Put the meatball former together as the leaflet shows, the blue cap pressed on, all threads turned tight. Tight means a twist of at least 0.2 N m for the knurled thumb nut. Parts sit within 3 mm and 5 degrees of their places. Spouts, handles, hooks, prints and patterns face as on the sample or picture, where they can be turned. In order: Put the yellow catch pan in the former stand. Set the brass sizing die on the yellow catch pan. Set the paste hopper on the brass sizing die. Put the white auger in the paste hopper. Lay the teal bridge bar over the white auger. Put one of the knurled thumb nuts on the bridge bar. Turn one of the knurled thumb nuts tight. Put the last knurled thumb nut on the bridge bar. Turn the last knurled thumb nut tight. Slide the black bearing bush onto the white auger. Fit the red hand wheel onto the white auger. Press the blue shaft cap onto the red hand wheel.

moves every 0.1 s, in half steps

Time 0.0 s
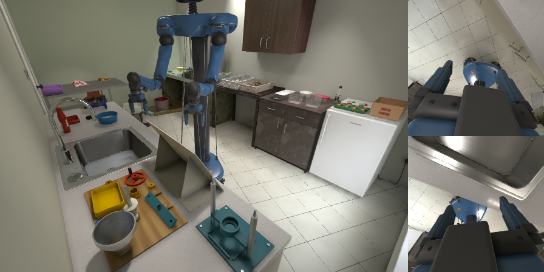C528 R389616558500600500404500529094e410582631 L483626528500600500404500529094e509582602

hold
E490503
E465511
E432521
E402530
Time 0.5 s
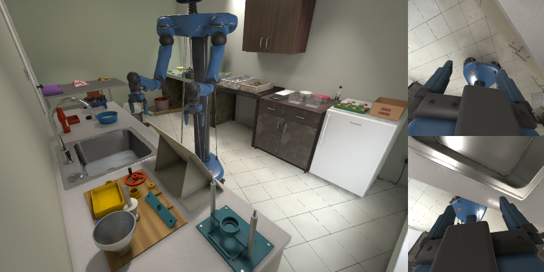C528 R389616558500600500404500529094e410582631 L483626528500600500404500529094e509582602

E383536
E382536
E398531
E430522
hold
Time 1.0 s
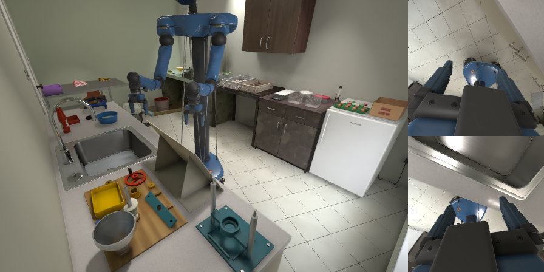C528 R389616558500600500404500529094e410582631 L483626528500600500404500529094e509582602

hold
hold
hold
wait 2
R497500501 L501500503
R487500502500504500500 L505502515
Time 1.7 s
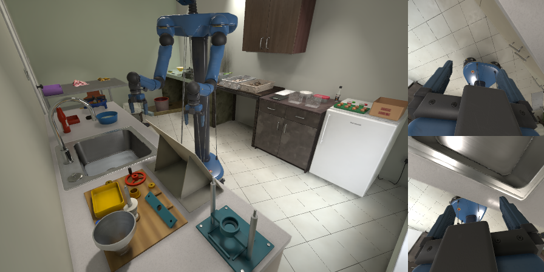C528 R389616558500600500404500529094e410582631 L483626529500600500404500529094e509582602

R476500502497508501460 L509504528
R460500505496514502460 L515506546497500501500
R447498508496518502460 L521510563
R434494510496522502500 L526514578497500501500
R423488513496526502500 L529514586
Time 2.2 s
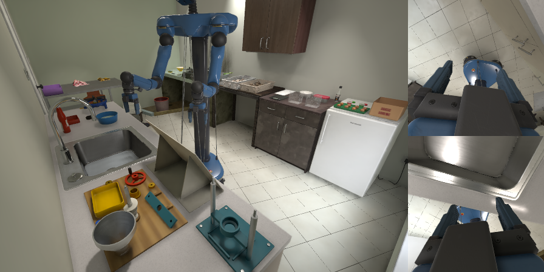C528 R374616560498600497411500545072e405581632 L489629545499600498404500529094e514591616

R421482516499526502460 L533516591
R426478519499524502460 L533516591497500501500
R438478519499522502471 L533518591
R450480517502518501500 L530518592497500501500
R466484515503512499500 L531516590
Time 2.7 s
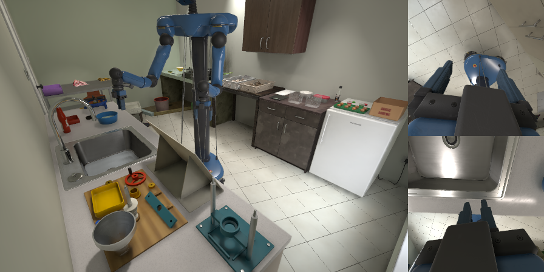C528 R357610564497600498421499562022e396578632 L497634570499600495404500529094e523599642

R479488508500508500500 L533516591
R489494503 L533516591497500501500
R497498501 L533516591
L533516591497500501500
L531516590
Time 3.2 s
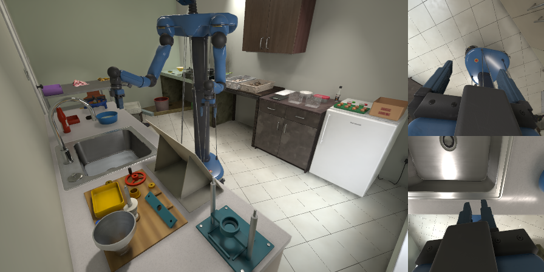C528 R355609565497600498423499564022e394577632 L506638595498600492404500529094e534598670

L531518590499500502500
L529516586497500501500
L526514575
L522512561
L516508544499500502500
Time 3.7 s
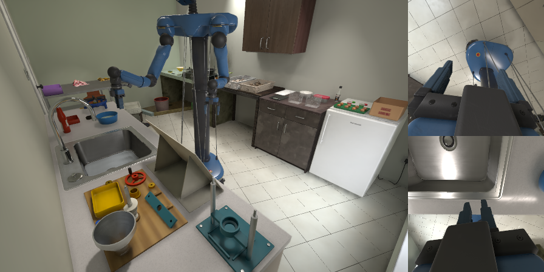C528 R355609565497600498423499564022e394577632 L514642616497600491404500529094e544589694

L511504529
L505502515
hold
hold
hold
B501501500
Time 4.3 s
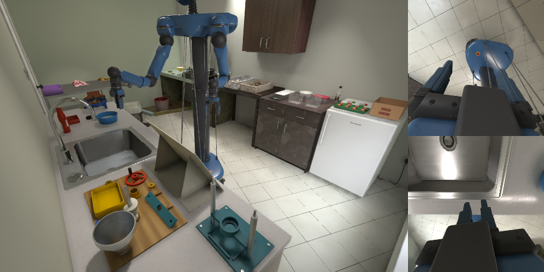C528 R355609565497600498423499564022e394577632 L514643619497599491404500529094e545586699

B503503500
B506505501
B509506501
B511508501
B514510501
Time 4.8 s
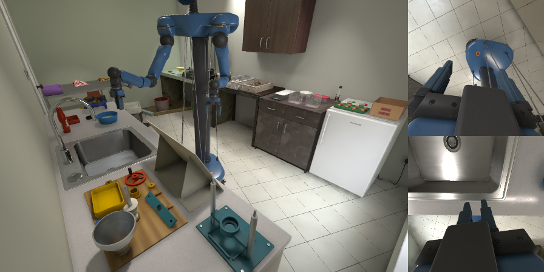C528 R357609560497600498423499564022e396577627 L517642614497599490404500529094e547586695

B516512501
B518513501
B520515502
B522517502
B524518502
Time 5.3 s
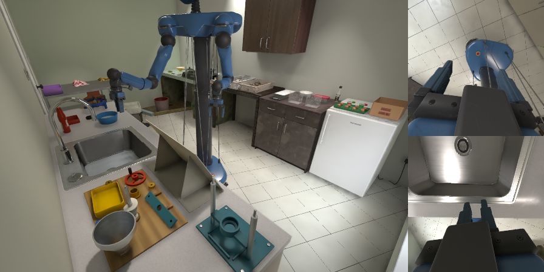C528 R363609546497600497422499563022e401577615 L522642601497599490404500528094e551586683

B526519502
B528521502
B529522502
B531523503
B533525503
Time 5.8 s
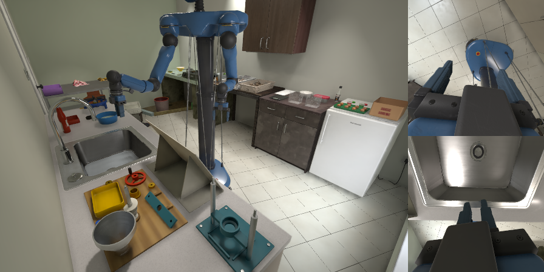C528 R371609526497600497422499562022e408577595 L530642582497599490404500527094e558586665

B535526503
B536527503
B537528503
B537528503
B538529503
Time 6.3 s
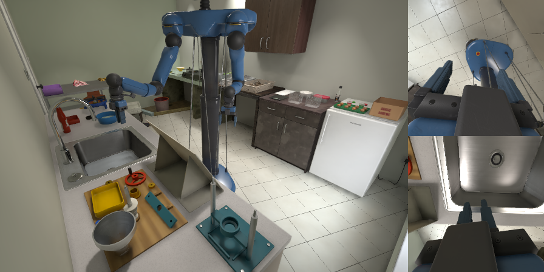C528 R382609500497600498421499561022e418577571 L540643559497600491403500526094e567586642

B539529503
B540530503
B541530503
B541531503
B541531504
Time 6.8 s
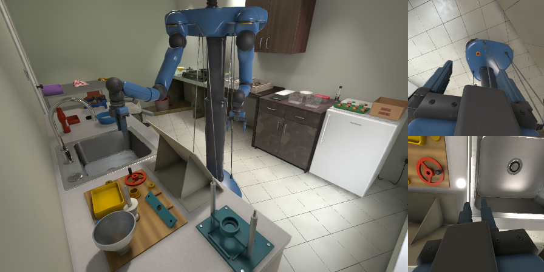C528 R394609473497600498420499561022e429577544 L551643533497600490403500525094e577586617

B541531504
B541531503
B540530503
B540530503
B539529503
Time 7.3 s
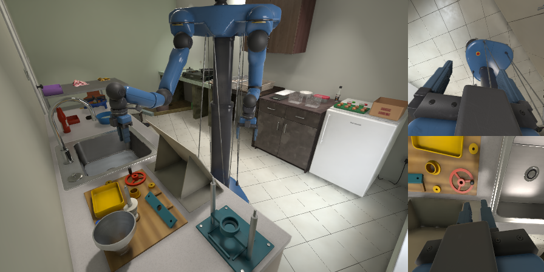C528 R407609445497600497420499559022e441577517 L563643508497599490403500524094e588586592

B538529503
B538528504
B537528503
B536527503
B534526503
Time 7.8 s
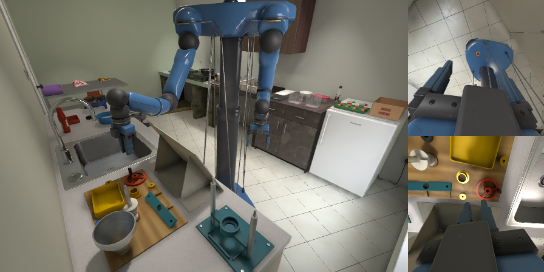C528 R419609420497600498419499558022e452577492 L574643484497600490403500522094e598586569

B533525503
B532524502
B530522502
B528521502
B526520503
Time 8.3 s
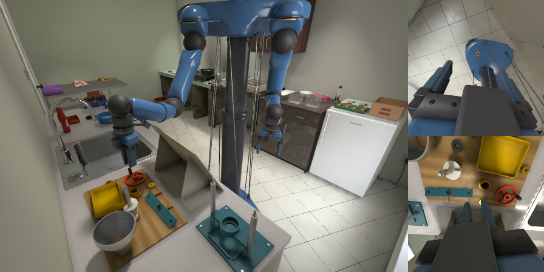C528 R428610400497600498418499558022e462577471 L583643465497600490402500522094e607586549

B525518502
B522516502
B520515502
B518514502
B516512501
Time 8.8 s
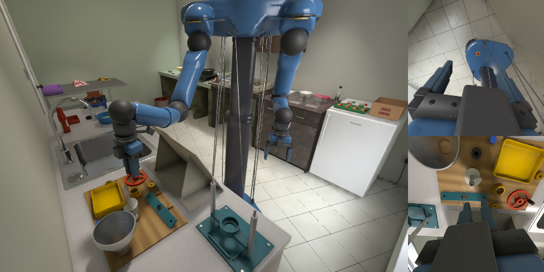C528 R435609386497600497418499557022e468577457 L590643453498600490402500521094e613586536

B514510501
B511509501
B509507500
B506505500
B504502500
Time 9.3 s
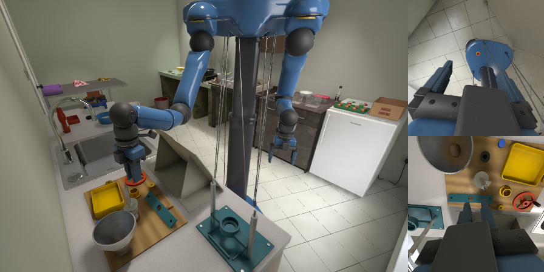C528 R439610380497600498418499557022e472577450 L593643447497600490402499521094e616586530

hold
hold
hold
hold
hold
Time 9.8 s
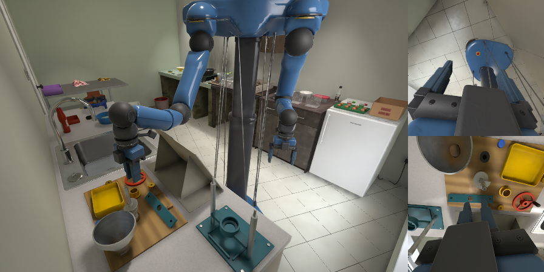C528 R438609380497600497418499557022e472577450 L592642447498599490402500521094e616586529

hold
R486500502500504500500
R470502508499506502500
R450504511499510502500
R435510516499516502500
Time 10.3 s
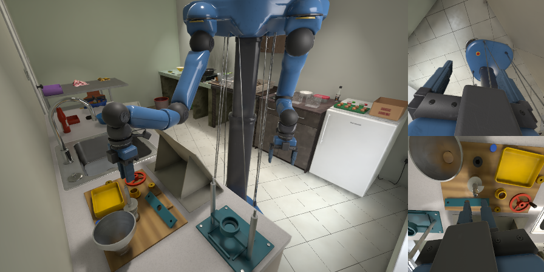C528 R430610382496600497422499562022e469577450 L593643447498599490402500521094e616586529

R425520516499520502500
R422534514499524502500
R430552509499526502500
R442568506499526502500
R452576503499524502500
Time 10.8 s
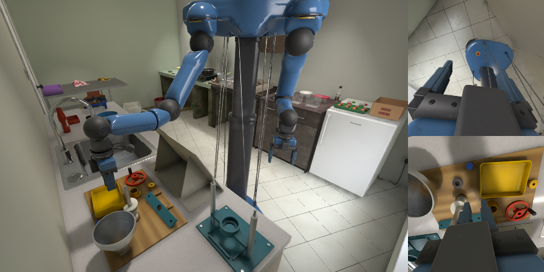C528 R411624385495600498438498579022e461573451 L593643447498599490402500521094e616586529

R458580500499520502500
R471574499498514503500
R481562499498510503500
R490546500499506502500
R496528499
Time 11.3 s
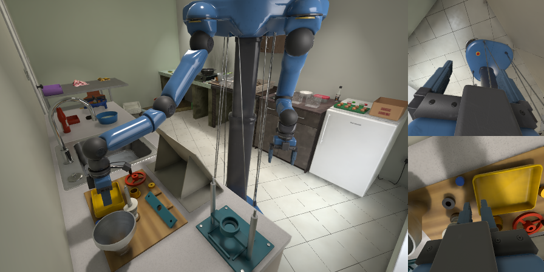C528 R405641385493600498447498585022e456569449 L593643447498599490402500521094e616586529

R500514500
hold
hold
R498512499499502502500
R497526500
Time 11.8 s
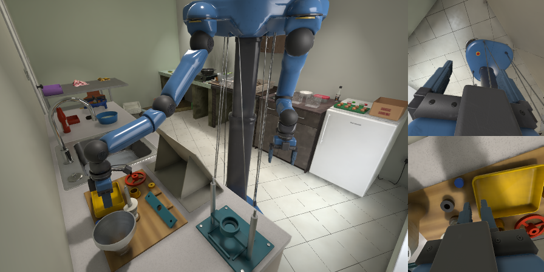C528 R405644385492600497448498585022e456568449 L593643447498599490402500521094e616586529

R497536500498500503500
R497540498495500504500
R498536499495500504500
R500524500
R502514501
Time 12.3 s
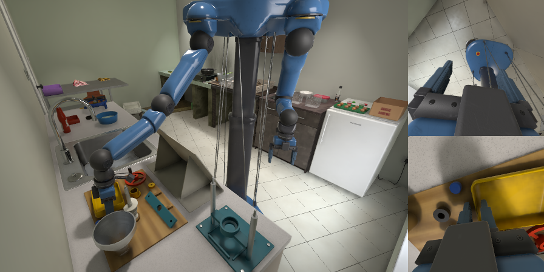C528 R404653384490599495448499585022e455567448 L593643447498599490402500521094e616586529

R500504500499500502500
hold
R500498500500500500494
R500498500
hold
